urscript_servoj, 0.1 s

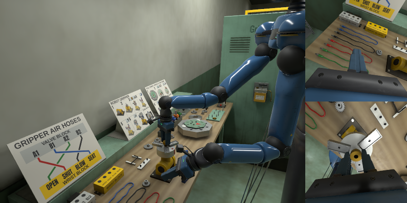R joints -32 47 48 0 -95 167, 599 103 1000, 0 0 -100, 70 -72 1, 32. L joints 33 -4 107 30 -56 144, 539 405 1000, 82 5 -57, 5 -100 0, 0. Torso joints 793. Base. Camera 388 1111 1542, 26 -92 -29, -97 -26 -3
servoj([-0.5533, 0.8136, 0.8375, -0.0061, -1.6502, 2.9210]) # right
rq_move(169) # right
servoj([0.5754, -0.0700, 1.8679, 0.5152, -0.9717, 2.5114]) # left
rq_move(255) # left
set_torso([0.793])
set_base([0.000, 0.000, 0.0000])

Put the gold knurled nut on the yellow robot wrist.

servoj([-0.5533, 0.8141, 0.8358, -0.0063, -1.6492, 2.9207]) # right
rq_move(144) # right
set_base([0.000, 0.000, -0.0002])
